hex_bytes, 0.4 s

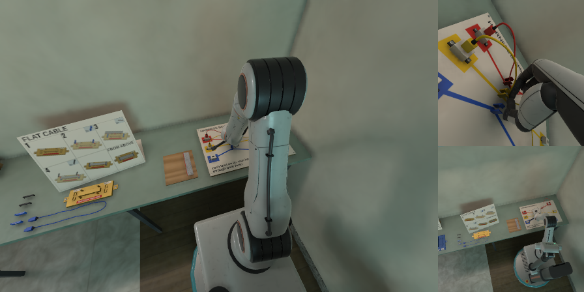R 97 757 629, 37 92 13, -28 -2 96, 0, tips 25 57 155, 27 74 157, 9 64 89, -14 61 79, -31 59 72. Base. Camera 1580, 0 78 62, 100 0 0

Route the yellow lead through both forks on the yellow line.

7ED809743757921856FFF7F87C38207ED8388228007F381B8037FB8118027F980F800800800
